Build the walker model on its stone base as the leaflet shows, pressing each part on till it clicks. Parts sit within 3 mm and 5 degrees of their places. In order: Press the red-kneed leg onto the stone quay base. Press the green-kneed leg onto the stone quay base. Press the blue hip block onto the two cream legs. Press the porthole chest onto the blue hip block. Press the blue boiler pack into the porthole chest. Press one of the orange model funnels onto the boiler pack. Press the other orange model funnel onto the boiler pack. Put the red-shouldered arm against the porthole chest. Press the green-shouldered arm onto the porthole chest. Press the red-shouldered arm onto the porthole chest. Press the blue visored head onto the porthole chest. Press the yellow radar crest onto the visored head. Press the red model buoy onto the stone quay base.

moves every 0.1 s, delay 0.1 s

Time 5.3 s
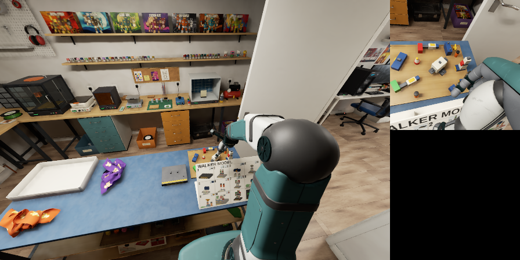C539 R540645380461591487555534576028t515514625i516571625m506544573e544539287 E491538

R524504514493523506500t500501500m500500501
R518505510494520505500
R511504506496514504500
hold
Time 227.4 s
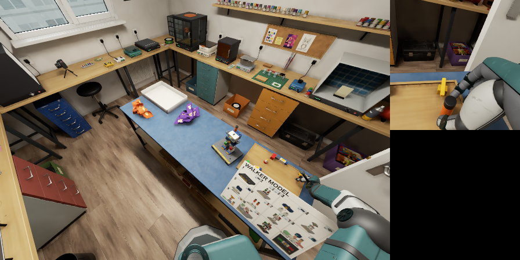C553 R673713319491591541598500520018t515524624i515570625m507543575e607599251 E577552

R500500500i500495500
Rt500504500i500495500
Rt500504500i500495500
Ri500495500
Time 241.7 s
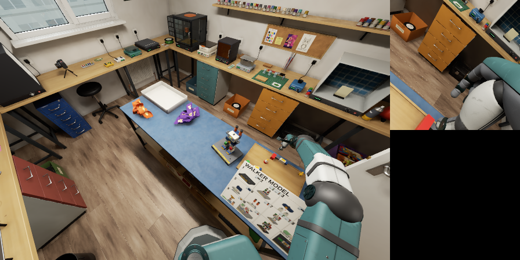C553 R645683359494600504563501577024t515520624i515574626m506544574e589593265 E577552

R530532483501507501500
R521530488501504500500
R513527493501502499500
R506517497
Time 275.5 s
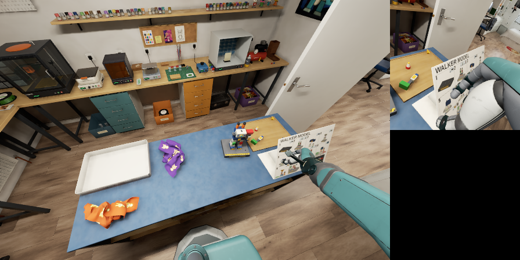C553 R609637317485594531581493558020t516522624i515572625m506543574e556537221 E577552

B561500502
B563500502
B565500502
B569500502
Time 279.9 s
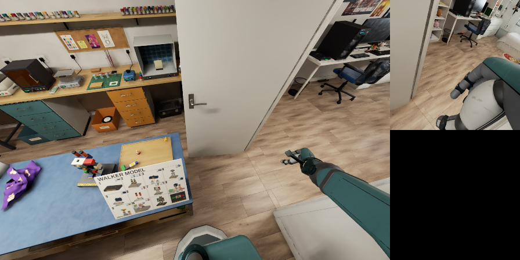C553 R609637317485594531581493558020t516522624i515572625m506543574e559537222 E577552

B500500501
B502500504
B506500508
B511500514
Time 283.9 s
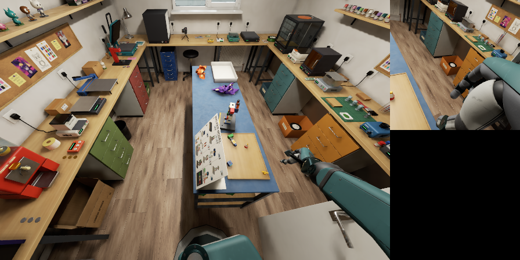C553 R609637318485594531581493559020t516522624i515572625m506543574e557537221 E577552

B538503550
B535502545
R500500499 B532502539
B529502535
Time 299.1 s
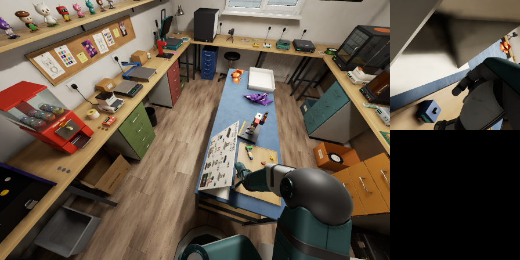C553 R576704324532595504483501599031t515515624i515578625m506544574e560569265 E577552

R505527501501501500500
R504524500
R503518500
R502509500500500500500
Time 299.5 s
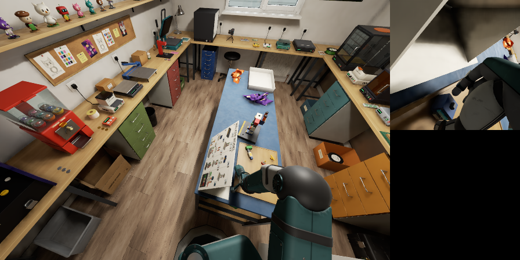C553 R578715325532595504484501599031t515515624i515578625m506544574e563578270 E577552

R500503500
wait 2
Rt500505500i500495500
hold
Rt500505500i500495500
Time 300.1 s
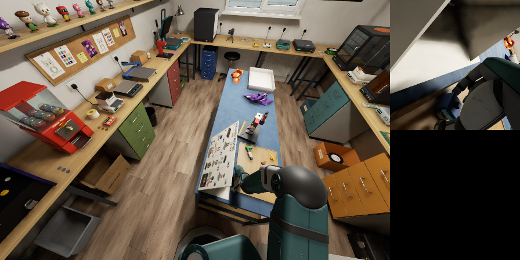C553 R578716325532595504484501599030t515516624i515578625m506544574e563580271 E577552

Rt500504500i500495500
Rt500504500i500495500
Rt500504500i500495500
Rt500504500i500495500
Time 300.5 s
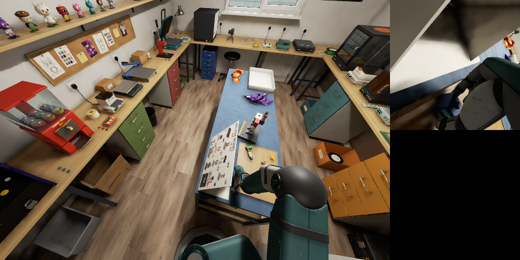C553 R578716325532595504484501599021t515521624i515571625m506544574e563580271 E577552

Rt500504500i500495500
Rt500504500i500494500
Rt500501500i500498500
Ri500499499m500500499
Rm500500498
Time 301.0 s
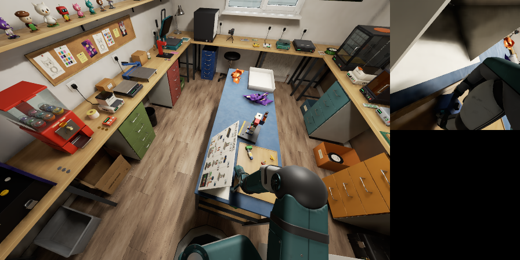C553 R578716325532595504484501599016t515524625i515567626m506544574e563580271 E577552

hold
hold
hold
R507495500500502500500
R515490500500503500500
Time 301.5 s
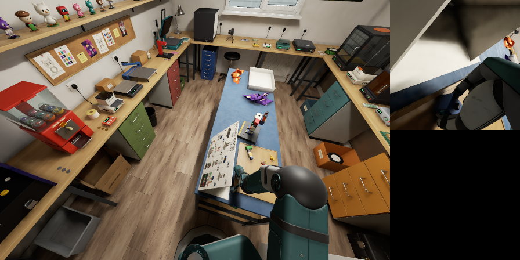C553 R578716325532595504484501599017t515524625i515567625m506544573e563580271 E577552

R528489500500505500500
R538491499500508500500
R548494499500509500500
R553496500500510500500
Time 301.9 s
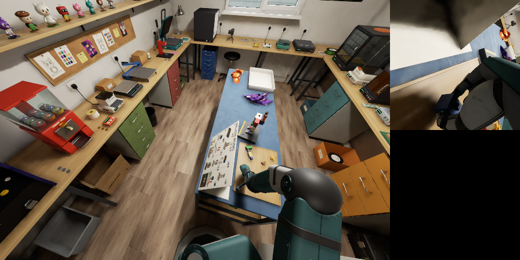C553 R588713325532595502492501600017t515524625i515567625m506544573e568578269 E577552

R556498499500510500500
R557500499500510500500
R555502499500509499500
R551503499500508499500
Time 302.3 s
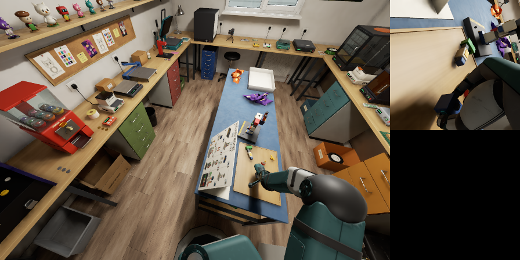C553 R610712325532595497506501600017t515524625i515567625m506544573e579580265 E577552

R544505498500507500500
R536507499501506500500
R525509498501504499500
R516509499500502499500
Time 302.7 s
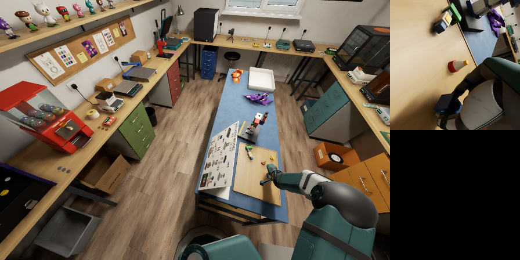C553 R628714325531595493517501599017t515524625i515567625m506544573e587585263 E577552

R508506499
hold
hold
hold
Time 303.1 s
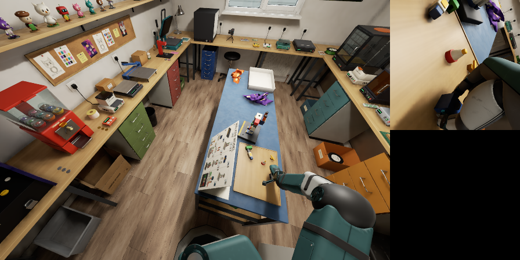C553 R632716324532595493519501598017t515524625i515567625m506544573e589589263 E577552

R501500500501505504500
R502500500503511508500
R503500499504516512500
R504500499505519514500
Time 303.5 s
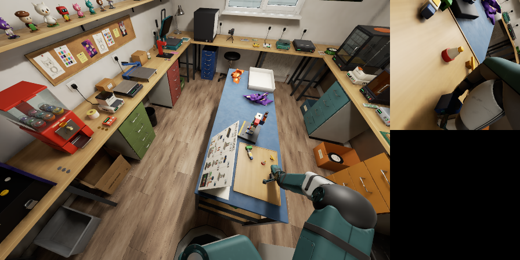C553 R633717324524597493528500596017t515524625i515567625m506544573e590589263 E577552

R504500499506521514500
R503500499507522514500
R503500498509523513500
R503500498510523512500
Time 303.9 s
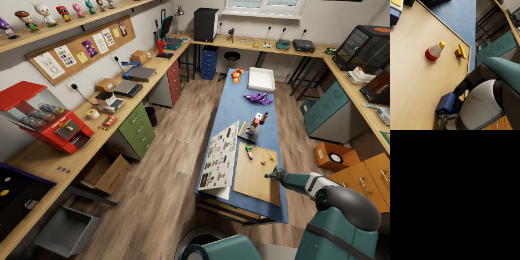C553 R633717324502600498556501583017t515524625i515567625m506544573e591589262 E577552

R503500497511522512500
R502501497512522511500
R502501496513522510500
R502501496514521509500
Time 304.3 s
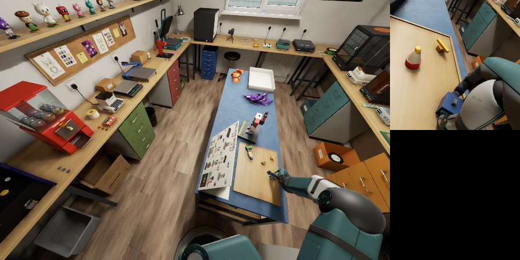C553 R633717324487598516580501560017t515524625i515567625m506544573e593589261 E577552

R501501496516521509500
R500502496518520508500
R500502495519519507500
R500503495520517506500
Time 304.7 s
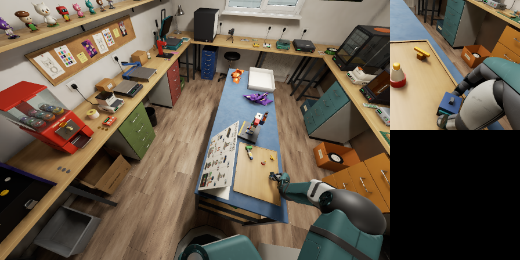C553 R634717323484589543594500534017t515524625i515567625m506544573e594590260 E577552

R500503496520515505500
R499503497519512504500
R499502497516509502500
R499502497513507502500
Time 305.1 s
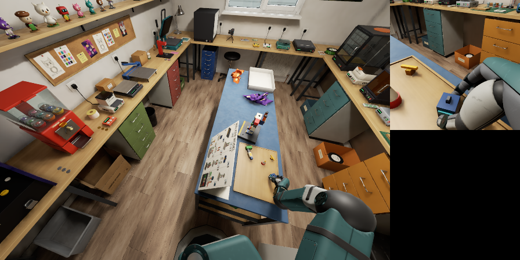C553 R633717323489573568599501515017t515524625i515567625m506544573e596596261 E577552

R500501498508504501500
hold
hold
hold
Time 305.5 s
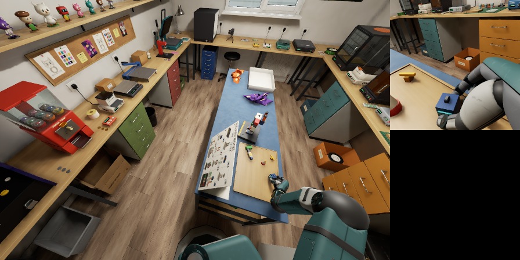C553 R634717323492566575599500510017t515524625i515568625m506544573e596599262 E577552

Rt500501500i500499500
Rt500499500i500501500
Rt500496500i500504500
Rt500494500i500506500
Rt500491500i500510500m500500501
R500500500t500494500
hold
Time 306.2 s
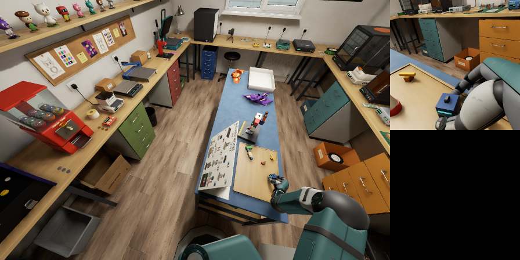C553 R634717323492566575599500510025t515518625i515574625m506544573e596599262 E577552

Rm500500501
hold
R500500500
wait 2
R500490496499499498500
R500481492496498496500
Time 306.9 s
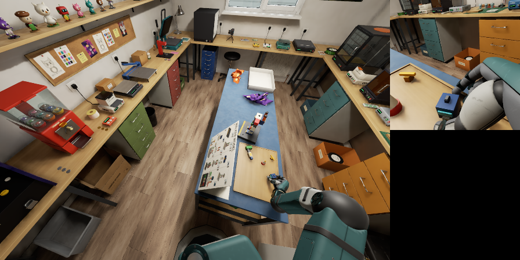C553 R633717323492566575599500510031t515515625i515579625m506544574e596599262 E577552

R499480493491493491500
R498485498487488487500
R497490501485485484500
R497492502483483482500t500502500i500499500
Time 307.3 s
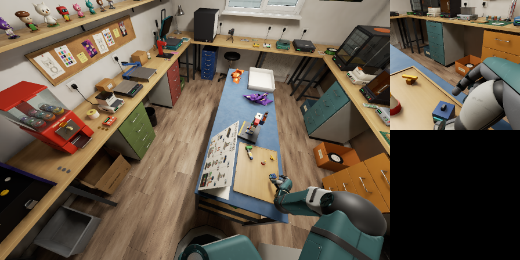C553 R633711320494575566597490520031t515515625i515579625m506544574e595591260 E577552

R497493503483483482500m500500499
R496494503484482482500m500500501
R496495504484482482500t500502500i500499500m500500499
R496496504484482482500t500501500m500500501
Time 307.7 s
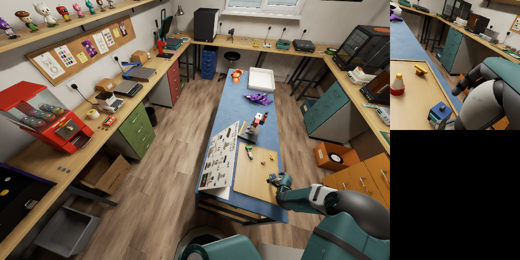C553 R632708320501589546584474547029t515516625i515578625m506544574e593586259 E577552

R496498504484482482500t500502499i500499500m500500499
R496498504484482483500t500500499i500499500m500500501
R496499504484482483500
R496500503485481482500t500499500
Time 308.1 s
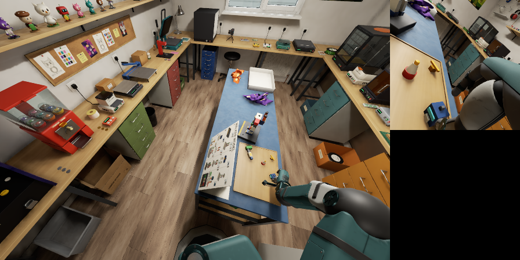C553 R632707321516595527560469573027t515518624i515577625m506544574e591583259 E577552

R496501503485481482500
R496501504485481482500
R496503504486481482500
R496504503486481482500
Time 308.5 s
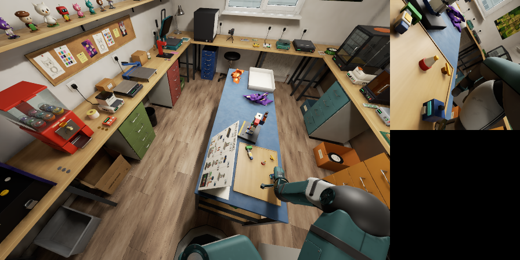C553 R631707322535593513530476592028t515517624i515577625m506544575e589583261 E577552

R497505502486481483500
R498506503487482484500
R499509503489485486500
R501511502491488488500
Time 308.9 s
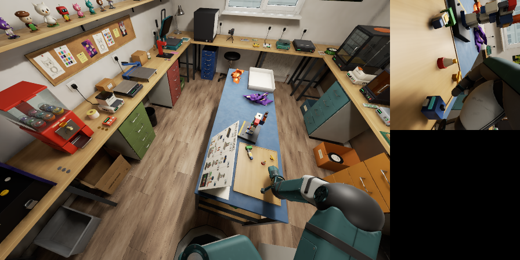C553 R631709323555583508499491600028t515517624i515577625m506544575e587584263 E577552

R504514501494493493500
R505516501498497497500
R504511501
hold
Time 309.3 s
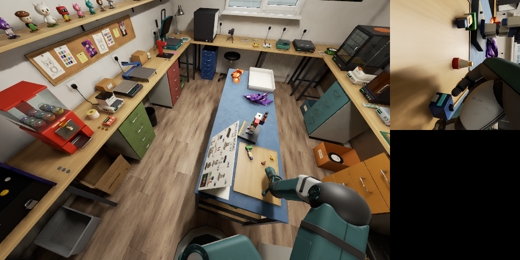C553 R632715324564577508487501599028t515517624i515577625m506544575e588589264 E577552

hold
R499500499500500500500
Rt500505500i500495500
R500500500
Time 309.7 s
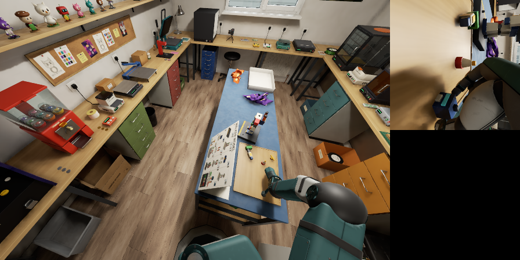C553 R633716324564577508487501599028t515517624i515577625m506544575e588590265 E577552

Ri500495500
Rt500504500i500495500
Ri500495500
Rt500503500i500495500
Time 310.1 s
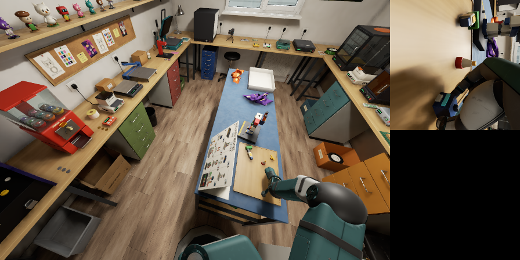C553 R632716324564577508487501599020t515522624i515571625m506544575e588590265 E577552

Rt500503500i500495500
Rt500504500i500495500
Ri500495500
Rt499500500i500499500m500500499
